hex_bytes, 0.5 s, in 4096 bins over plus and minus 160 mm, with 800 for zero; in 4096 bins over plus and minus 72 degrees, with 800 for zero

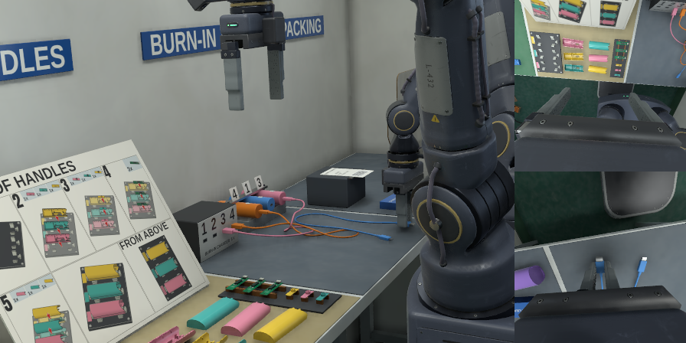R 292 466 1556, 0 100 0, -55 1 -83, 15. L -7 128 1103, 0 100 0, 50 0 87, 110. Base. Camera 488, -1 21 98, 100 6 0

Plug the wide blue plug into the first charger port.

6C89C358080080FA94FFF7FB7FE7FF800800800000800800800
